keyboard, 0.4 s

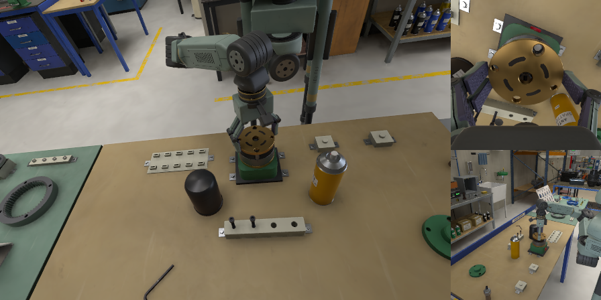R 14 469 440, 0 100 0, 94 0 33, 103. Base. Camera 600, -11 75 65, 99 15 0

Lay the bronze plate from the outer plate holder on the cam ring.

> f10 x13
